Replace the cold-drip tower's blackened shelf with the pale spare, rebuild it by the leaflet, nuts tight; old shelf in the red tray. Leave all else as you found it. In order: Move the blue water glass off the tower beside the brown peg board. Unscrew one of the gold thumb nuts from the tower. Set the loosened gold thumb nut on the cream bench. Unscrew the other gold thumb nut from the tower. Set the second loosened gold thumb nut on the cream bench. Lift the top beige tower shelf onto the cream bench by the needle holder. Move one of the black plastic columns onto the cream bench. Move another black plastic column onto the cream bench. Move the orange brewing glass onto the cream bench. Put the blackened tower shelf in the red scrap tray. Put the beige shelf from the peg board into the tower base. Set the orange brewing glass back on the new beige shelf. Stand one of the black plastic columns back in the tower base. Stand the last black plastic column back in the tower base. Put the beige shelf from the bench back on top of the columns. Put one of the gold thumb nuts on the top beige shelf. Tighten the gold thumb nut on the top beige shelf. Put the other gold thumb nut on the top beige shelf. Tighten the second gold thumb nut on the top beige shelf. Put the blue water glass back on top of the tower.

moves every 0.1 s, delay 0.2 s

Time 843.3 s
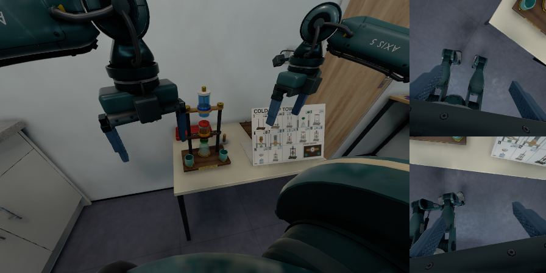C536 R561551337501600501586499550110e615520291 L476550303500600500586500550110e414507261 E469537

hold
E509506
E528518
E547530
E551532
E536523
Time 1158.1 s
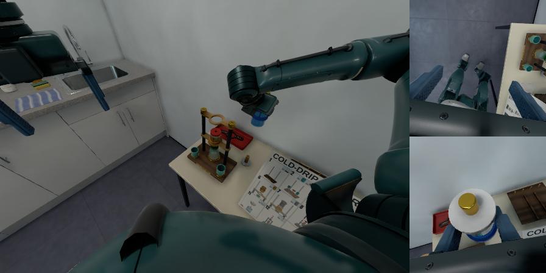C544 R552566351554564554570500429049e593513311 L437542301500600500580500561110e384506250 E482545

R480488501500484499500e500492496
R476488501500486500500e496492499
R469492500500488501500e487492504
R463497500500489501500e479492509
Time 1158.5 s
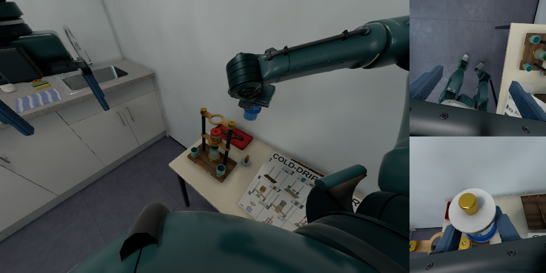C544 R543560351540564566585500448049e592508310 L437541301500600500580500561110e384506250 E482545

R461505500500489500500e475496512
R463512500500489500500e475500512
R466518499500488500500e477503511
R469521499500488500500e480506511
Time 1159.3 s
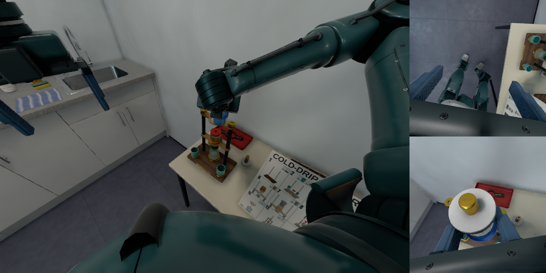C544 R515568352516564575598500479049e575510318 L437542301500600500580500561110e384506250 E482545

hold
hold
hold
hold
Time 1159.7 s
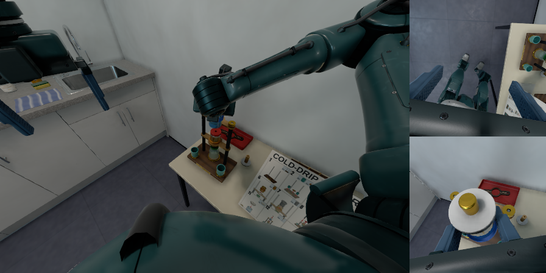C544 R513570352514564575598500481049e575511319 L437541301500600500580500561110e384506250 E482545

R501500506
R502501513
R504502521
R505503525501499499500
R506503527
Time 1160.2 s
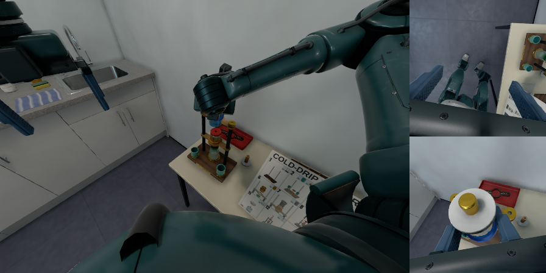C544 R514570355515564575598500481049e577512319 L437541301500600500580500561110e384506250 E482545

R505503526e504503500
R503505520
R502509512
R501513505
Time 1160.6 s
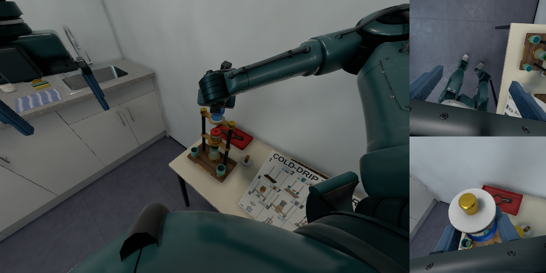C544 R516572367515563576598499481049e578514319 L437542301500600500580500561110e384506250 E482545

R500514501
R500509500
hold
hold
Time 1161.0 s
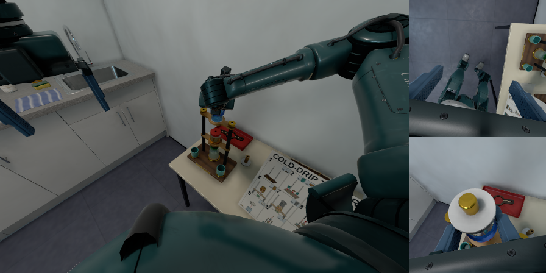C544 R517578369515563576598499482049e578518320 L437542301500600500580500561110e384506250 E482545

hold
hold
R500505499
R500510499
R500513500
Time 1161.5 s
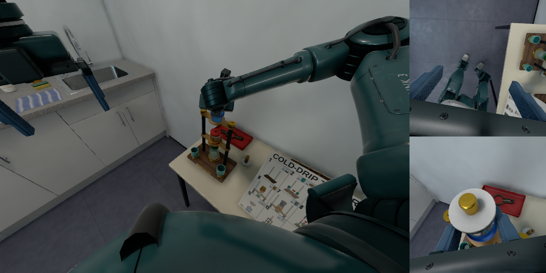C544 R517578369515563576598500481049e578518321 L437542301500600500580500561110e384506250 E482545

R499511500
R499509500e495503502
R500508499e497501501
R500505499
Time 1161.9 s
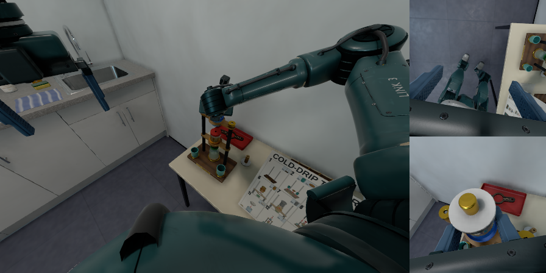C544 R517584369515563576598499481049e577520322 L437542301500600500580500561110e384506250 E482545

hold
hold
hold
R500501500499500500521
hold
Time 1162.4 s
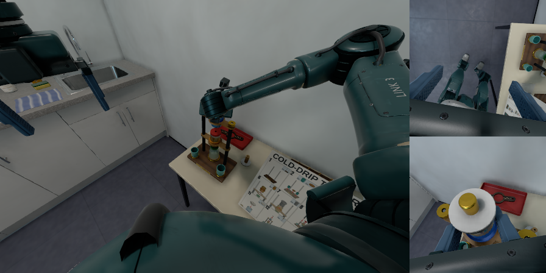C544 R517584369515563576598500481049e576520322 L437542301500600500580500561110e384506250 E482545

R500500500
hold
hold
R498496488
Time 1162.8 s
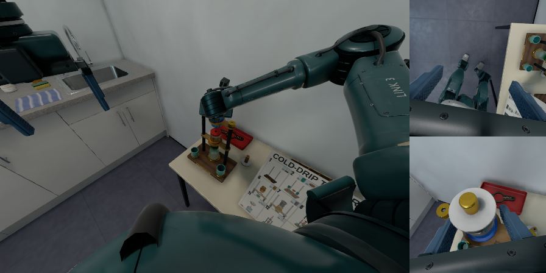C544 R517584369515564576598500481070e577520322 L437542301500600500580500561110e384506250 E482545

R496492477
R495490472
R495490471e493491499
R495490470e491489499
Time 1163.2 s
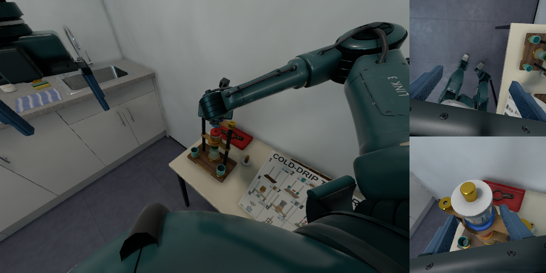C544 R515582361514564576598500482070e576519322 L437542301500600500580500561110e384506250 E482545

R495489468
R494488466
R494489466
R495490469
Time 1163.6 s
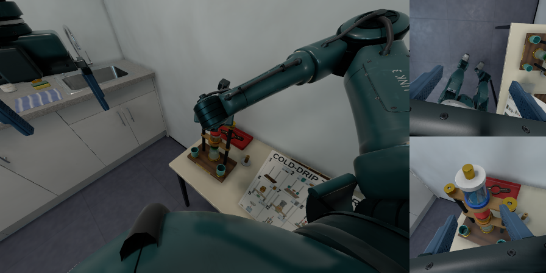C544 R513577348514564576598500482070e572515321 L437541301500600500580500561110e384506250 E482545

R496492476
R497496487
R499499496
hold
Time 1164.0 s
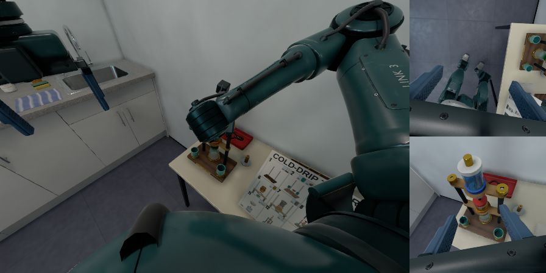C544 R511573337514563576598500482070e567513322 L437541301500600500580500561110e384506250 E482545

hold
hold
hold
hold
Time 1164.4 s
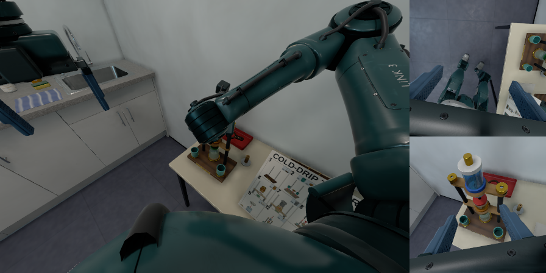C544 R511573337515564576598500481070e567513322 L437541301500600500580500561110e384506250 E482545

hold
hold
hold
hold
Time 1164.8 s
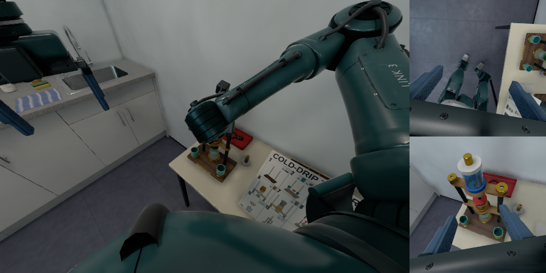C544 R511573337515564576598500481070e567513322 L437541301500600500580500561110e384506250 E482545

done
